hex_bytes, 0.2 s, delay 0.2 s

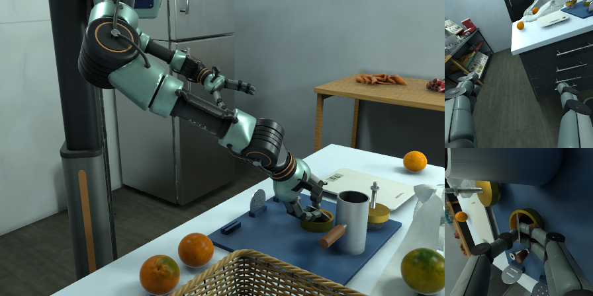R 191 455 921, 51 76 40, -60 65 -47, 0, tips 0 -7 145, 12 6 146, -12 6 146. L 57 396 1670, 76 44 -48, -64 36 -68, 126, tips 0 75 145, 12 -74 147, -12 -74 147. Base. Camera 510, 0 33 95, 100 1 0

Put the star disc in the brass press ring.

800800800800800800FFF80078A828800862821800862821800800800800800800000800800800800800800800800800800800800
